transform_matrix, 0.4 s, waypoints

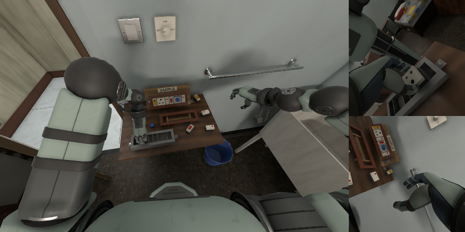R 475 -314 1041, 31 -8 -95, 85 48 23, 49, tips 13 9 105, 20 69 105, 5 70 105, -9 33 55. L 389 143 905, -1 -1 -100, 100 9 -1, 40, tips 12 -11 104, 20 -63 105, 5 -63 105, -9 -36 47. Base. Head -3 54. Camera 127 -6 1432, 59 -3 -81, -5 -100 0
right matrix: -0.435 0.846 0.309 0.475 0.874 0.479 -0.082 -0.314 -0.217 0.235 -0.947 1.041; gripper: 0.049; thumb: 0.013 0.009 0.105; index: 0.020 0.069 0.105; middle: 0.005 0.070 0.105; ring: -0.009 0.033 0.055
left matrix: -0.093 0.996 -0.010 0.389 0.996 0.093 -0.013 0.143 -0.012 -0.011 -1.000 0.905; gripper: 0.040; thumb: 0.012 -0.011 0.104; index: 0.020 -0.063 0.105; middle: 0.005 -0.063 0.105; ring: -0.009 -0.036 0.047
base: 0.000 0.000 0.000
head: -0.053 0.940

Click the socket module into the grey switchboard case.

right matrix: -0.432 0.848 0.307 0.474 0.875 0.477 -0.084 -0.314 -0.218 0.233 -0.948 1.041; index: 0.020 0.070 0.105; ring: -0.009 0.033 0.056
left matrix: -0.093 0.996 -0.013 0.389 0.995 0.093 -0.038 0.143 -0.037 -0.017 -0.999 0.897; gripper: 0.025; thumb: 0.016 -0.051 0.091; index: 0.018 -0.043 0.100; middle: 0.005 -0.042 0.097
head: -0.059 0.933
